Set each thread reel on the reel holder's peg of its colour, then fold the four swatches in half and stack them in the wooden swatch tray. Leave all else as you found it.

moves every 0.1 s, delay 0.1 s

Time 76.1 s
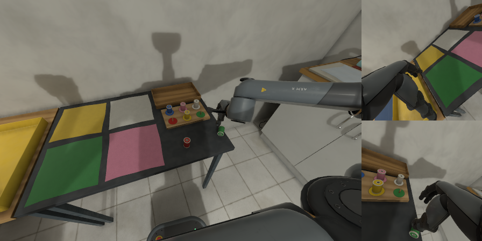C548 R546615359490598519530485594054t517511623i527582625m506582624r487540567e616538285 L364580275500600501521501402096t517513622i529394623m506393625r482393621e394590189 E488548

R503504497506515504500
R503503497506516504500
R503503498506515504500
R503503498505515504500
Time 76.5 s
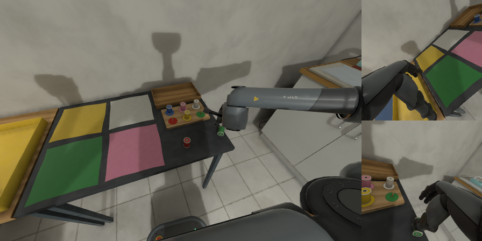C548 R547616358489595530552480583054t517511623i527582624m506582624r487540567e615541288 L364580275500600501521501402096t517513622i529394623m506393625r482393621e394590189 E488548

R503504497505515505500
R502504498506515505500
R502503498506515504500
R502503498505515504500
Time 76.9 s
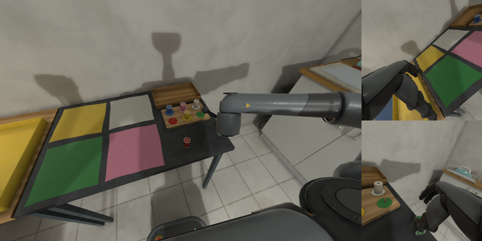C548 R548617358490591540570478568054t517511623i527582624m506582624r487540567e613545292 L364580275500600501521501402096t517513622i529394623m506393625r482393621e394590189 E488548

R503504498505515504500
R503504498506515504500
R502503497506515504500e491509512
R502503497506515504500
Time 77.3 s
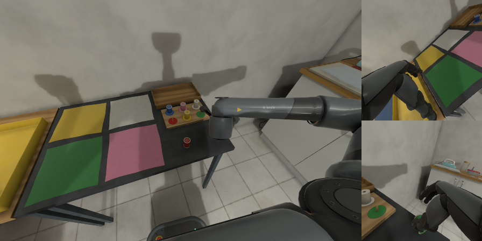C548 R550619357494587549585478548054t517511623i527582624m506582624r487540567e610551296 L364580275500600501521501402096t517513622i529394623m506393625r482393621e394590189 E488548

R502503498506515505500
R502504498505515505500
R502503498505515504500e490507511
R502504498505516504500e487501514
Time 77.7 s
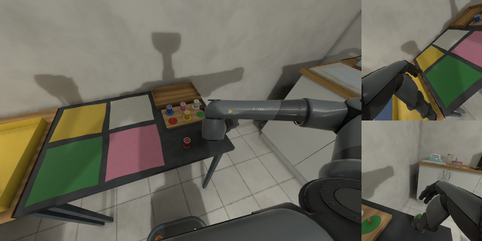C548 R551620356500582557595482526054t517511623i527582624m506582624r487540567e607556301 L364580275500600501521501402096t517513622i529394623m506393625r482393621e394590189 E488548

R502503499506516504500e487501513
R502503499506515504500e488502511
R502504498505515505500e489501510
R502503498505515505500e490500509
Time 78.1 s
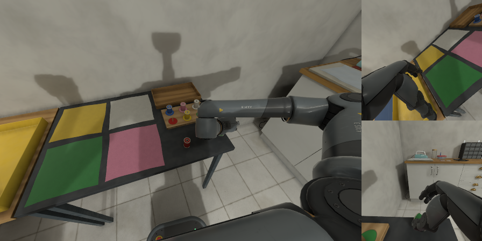C548 R552621356509577563599487502054t517511623i527582624m506582624r487540567e601557306 L364580275500600501521500402096t517513622i529394623m506393625r482393621e394590189 E488548

R502503498506515504500e490500509
R502503498506515504500e489499509
R502503499505515504500e489497509
R502502499504513504500e491496507
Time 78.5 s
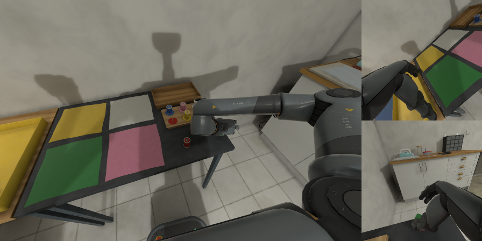C548 R553622355518573566598495478054t517511623i527582624m506582624r487540567e596556310 L364580275500600501521501402096t517513622i529394623m506393625r482393621e394590189 E488548

R501502499504509503500
R500502500502505502500e496498503
R500501500
hold
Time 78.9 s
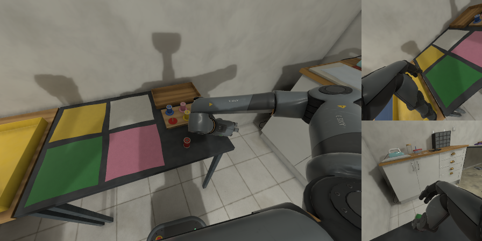C548 R554623355523571567594500467054t517511623i527582624m506582624r487540567e593556312 L364580275500600501521501402096t517513622i529394623m506393625r482393621e394591189 E488548

R500500499500500500500
hold
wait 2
R501502500
R501504500e499499501
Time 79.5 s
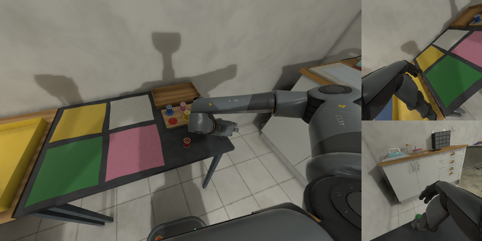C548 R554623355523571567594500467054t517511623i527582624m506582624r487540567e593555312 L364580275500600501521501402096t517513622i529394623m506393625r482393621e394591189 E488548

R500505500e495498503
R499505500e496498503
R500505500e497498502
R500506500e497499502
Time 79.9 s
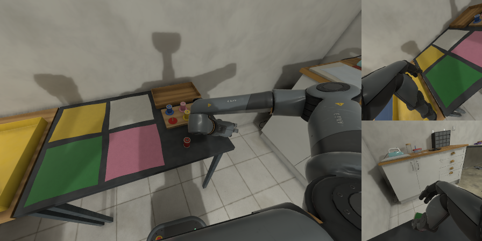C548 R554625355524571567594500467054t517511623i527582624m506582624r487540567e592554313 L364580275500600501521501402096t517513622i529394623m506393625r482393621e394590189 E488548

R500506500e497500502
R500506500e497500502
R500505500e497498502
R500506500
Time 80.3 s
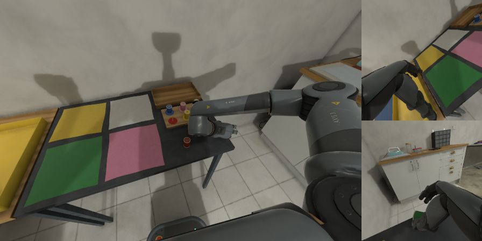C548 R554628355524571567594500467054t517511623i527582624m506582624r487540567e591554314 L364580275500600501521501402096t517513622i529394623m506393625r482393621e394590189 E488548

R500506500
R500506500e497500502
R500505500e495497503
R500505500
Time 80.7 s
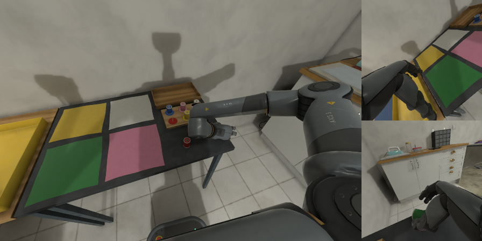C548 R554631355524571567594500467054t517511623i527582624m506582624r487540567e589555315 L364580275500600501521500402096t517513622i529394623m506393625r482393621e394590189 E488548

R500506500
R500506499e496501502
R500506499e495498503
R500505500e497498502
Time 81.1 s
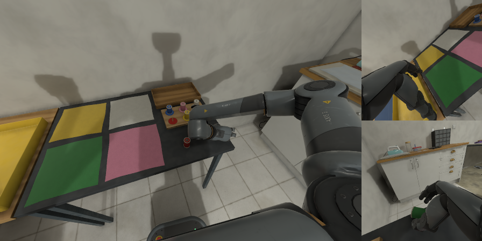C548 R554633355524571567594500467054t517511623i527582624m506582624r487540567e588554315 L364580275500600501521501402096t517513622i529394623m506393625r482393621e394590189 E488548

R500505500e496499502
R501506500e496500502
R500506500e496501502
R500505500e496499502
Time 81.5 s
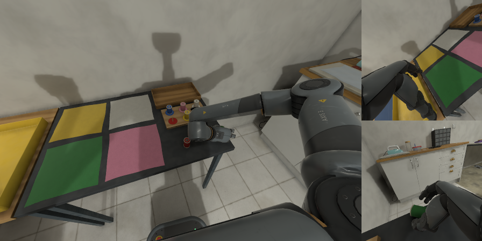C548 R554636355524571567594500467054t517511623i527582624m506582624r487540567e586554316 L364580275500600501521501402096t517513622i529394623m506393625r482393621e394590189 E488548

R500504500e496498502
Re496497502
hold
hold
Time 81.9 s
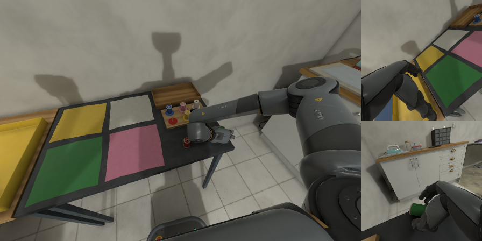C548 R554637355524571567594500467054t517511623i527582624m506582624r487540567e584554317 L364580275500600501521501402096t517513622i529394623m506393625r482393621e394590189 E488548

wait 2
Rt500505500i500497500m500497500
Rt500506500i500495500m500495500
Rt500506500i500495500m500495500
Rt500504500i500495500m500495500
Rt500504500i500495500m500495500
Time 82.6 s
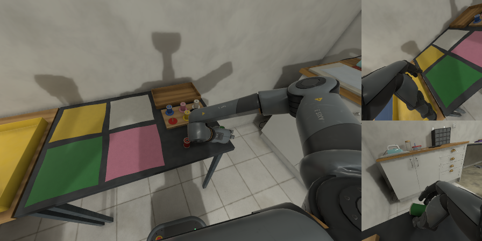C548 R554637355524571567594500467044t517517623i526577625m506577624r487540567e584553317 L364580275500600501521501402096t517513622i529394623m506393625r482393621e394591189 E488548

Ri500495500m500495500
Rt500503500i500496500m500495500
Rt500503500i500496500m500495500
Rt500504500i500496500m500495500
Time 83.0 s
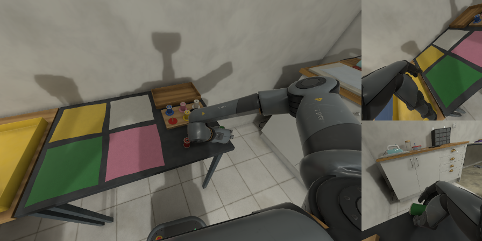C548 R554637355524571567594500467034t517520623i526571624m506571624r487540567e584553317 L364580275500600501521501402096t517513622i529394623m506393625r482393621e394591189 E488548

Rt500504500i500496500m500495500
Rt500504500i500496500m500495500
Rt500499500i500496500m500500499
Ri500496500m500501500
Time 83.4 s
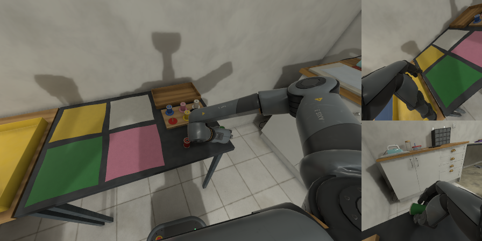C548 R554637355524571567594500467027t517523624i525566625m506567625r487540567e584553317 L364580275500600501521501402096t517513622i529394623m506393625r482393621e394591189 E488548

Ri500498500
Rt501508499m500496500r500500499
Rt501513498i500496499m500494498r500500497
Rt500508499i500497499m500496499
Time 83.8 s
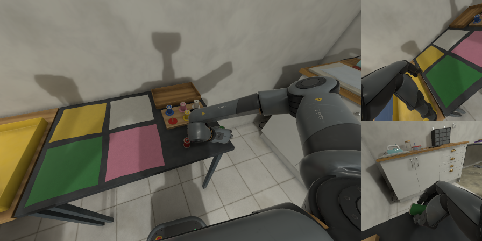C548 R554637355524571567594500467026t517523623i525565625m506566625r487540566e584553317 L364580275500600501521501402096t517513622i529394623m506393625r482393621e394591189 E488548

Rt500508498i500496498m500495498r500500497
Rt500509498i500495498r500500497
Rt501510498r500500497
Rm500495498r500500497
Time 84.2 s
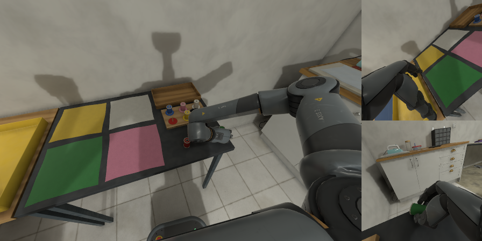C548 R554637355524571567594500467024t517524623i525565624m506566625r487540562e584553317 L364580275500600501521501402096t517513622i529394623m506393625r482393621e394591189 E488548

Rr500500497
hold
Rr500501498
hold
hold
Rr500501499
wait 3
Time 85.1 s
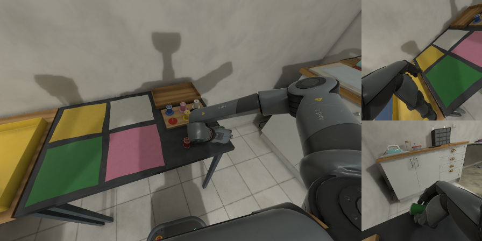C548 R554637355524571567594500467024t517524623i525565624m506566624r487542557e584553317 L364580275500600501521501402096t517513622i529394623m506393625r482393621e394591189 E488548

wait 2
R499495500
R498490500e500491501
R497488500e497488502
R496488499e496489503
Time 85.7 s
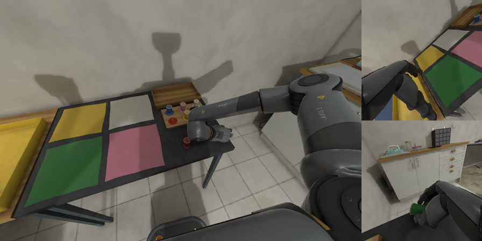C548 R553634355523571567594500467024t517524623i525565624m506566624r487542557e584551317 L364580275500600501521501402096t517513622i529394623m506393625r482393621e394590189 E488548

R496488499499499500500
R496489499498497501500
R495488500496495501500
R493488500495493501500
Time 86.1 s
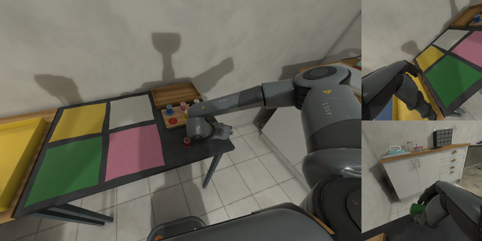C548 R551629354521572566595500470024t517524623i525565624m506566624r487542557e584547317 L364580275500600501521500402096t517513622i529394623m506393625r482393621e394590189 E488548

R491487500493491502500
R490487501492490502500
R489488501491489502500
R489489501491489501500
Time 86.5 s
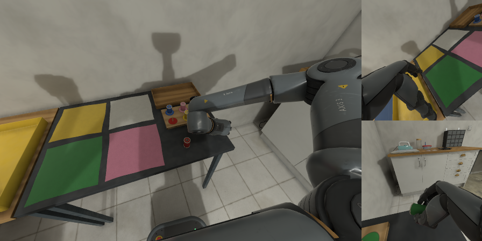C548 R547624355510579560599500483024t517524623i525565624m506566624r487542557e586542316 L364580275500600501521501402096t517513622i529394623m506393625r482393621e394590189 E488548

R491490502491489501500
R492492503491489501500
R494494503491489500500
R496495503492490500500
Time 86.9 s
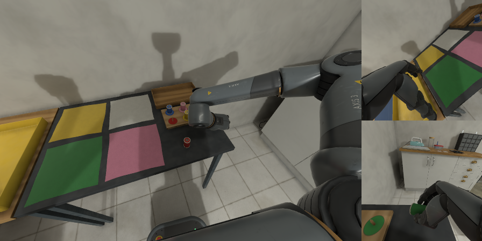C548 R543620355500587549600500500024t517524623i525565624m506566624r487542557e589537314 L364580275500600501521501402096t517513622i529394623m506393625r482393621e394590189 E488548

R497497502495494500500
hold
hold
hold
R499498502496495500500
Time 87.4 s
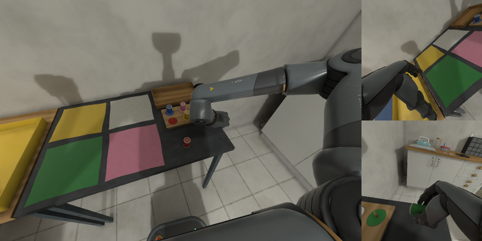C548 R542620355497590544600500507024t517524623i525565624m506566624r487542557e590536313 L364580275500600501521501402096t517513622i529394623m506393625r482393621e394590189 E488548

R498497505493491500500
R497496506491489499500
R496496507491489499500
R496495508492489498500
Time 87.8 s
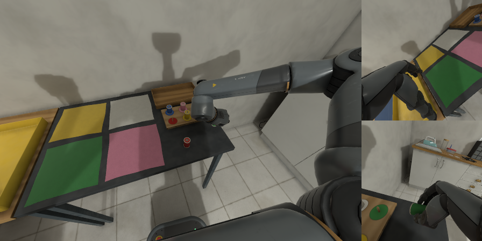C548 R540619357494593535598500518024t517524623i525565624m506566624r487542557e591534312 L364580275500600501521501402096t517513622i529394623m506393625r482393621e394590189 E488548

R496496508492489498500t500511497i500496499r500501499
R496497508491489498500
R496497509491489497500
R496497508492489497500
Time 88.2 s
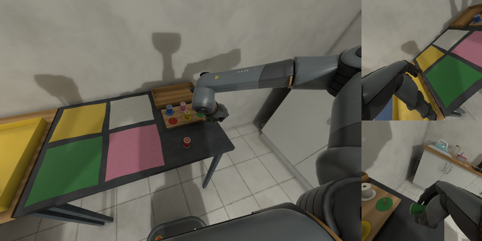C548 R539617360492597522594500534024t516525623i525565624m506566624r486543556e592533311 L364580275500600501521501402096t517513622i529394623m506393625r482393621e394590189 E488548

R496498509493489497500
R496498509493489496500
R496498509492489495500
R497499508492489495500
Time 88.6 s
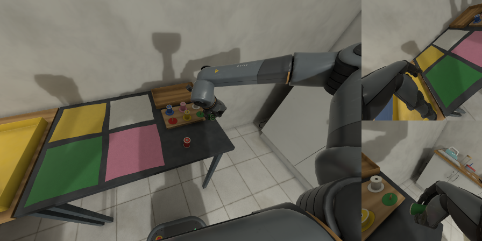C548 R537616363495599509587500549024t516525623i525565624m506566624r486543556e590532312 L364580275500600501521501402096t517513622i529394623m506393625r482393621e394590189 E488548

R497499508493489495500
R497499508493489495500
R496499508493489495500
R496499508494490495500
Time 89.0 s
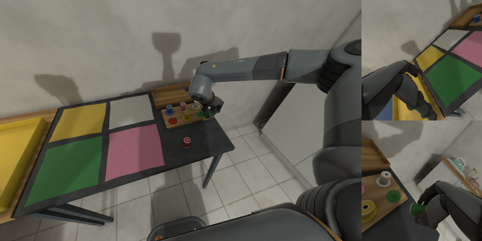C548 R536616366502600497578500563024t516525623i525565624m506566624r486543556e587532314 L364580275500600501521501402096t517513622i529394623m506393625r482393621e394590189 E488548

R496499509494490494500
R496500509494489494500
R496500509495489494500
R496500509495489493500
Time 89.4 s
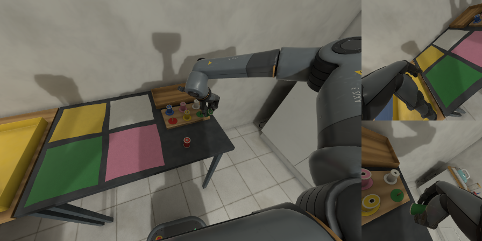C548 R534616370512599488567500574024t516525623i525565624m506566624r486543556e583532316 L364580275500600501521501402096t517513622i529394623m506393625r482393621e394590189 E488548

R497500509495489493500
R496500508495489493500
R496500508495489493500
R496500508496489492500
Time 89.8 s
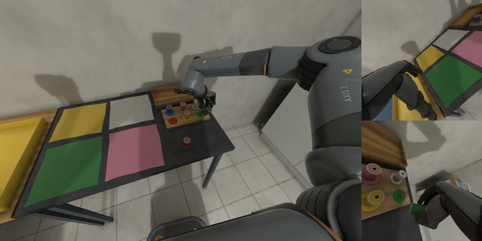C548 R533616373525596484553500585024t516525623i525565624m506566624r486543556e578532318 L364580275500600501521501402096t517513622i529394623m506393625r482393621e394590189 E488548

R496500508497489492500t501510498m500494498
R496500508497489492500
R497500508497489492500
R497500507497489492500
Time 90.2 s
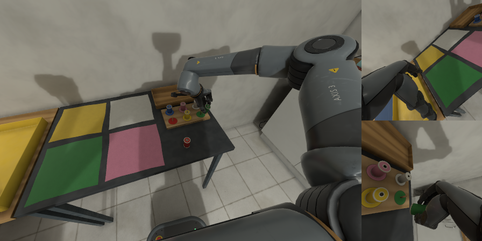C548 R532616377539591484539500592024t516525623i525565624m506566624r486543556e573533320 L364580275500600501521501402096t517513622i529394623m506393625r482393621e394590189 E488548

R497501506497489492500
R496502505498489492500
R496502506498489491500
R497502506498489491500
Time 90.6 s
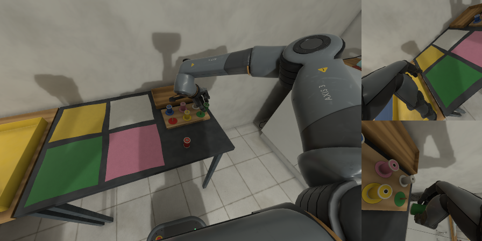C548 R531616380552584488523500597024t516525623i525565624m506566624r486543556e569533321 L364580275500600501521501402096t517513622i529394623m506393625r482393621e394590189 E488548

R497503506499490492500
R497503506500490492500
R497503506500491493500
R497503505500493494500
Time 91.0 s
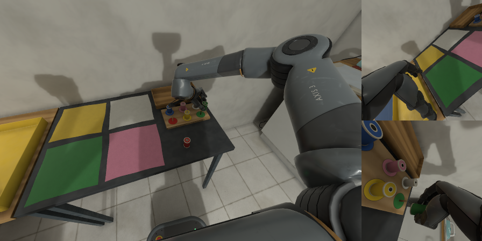C548 R530617383564577495507500600024t516525623i525565624m506566624r486543556e564533322 L364580275500600501521501402096t517513622i529394623m506393625r482393621e394590189 E488548

R498504505500494495500
R498504505500495497500
R498504505500497498500
hold
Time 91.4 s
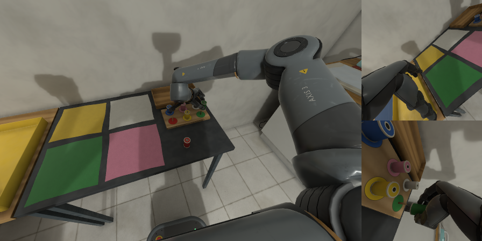C548 R529618385570572502498500600024t516525623i525565624m506566624r486543556e561534323 L364580275500600501521501402096t517513622i529394623m506393625r482393621e394590189 E488548

hold
hold
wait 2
R499502501499500501500
R498505501499500502500
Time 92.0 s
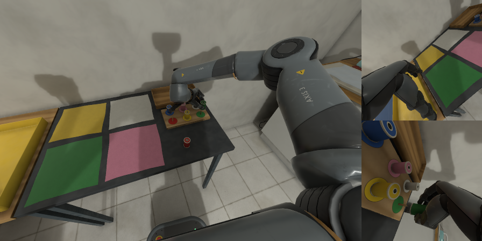C548 R529619386570571502497500600024t516525623i525565624m506566624r486543556e561535323 L364580275500600501521501402096t517513622i529394623m506393625r482393621e394590189 E488548

R498507501499500502500
R498507501500499503500
R498504501500499502500
hold
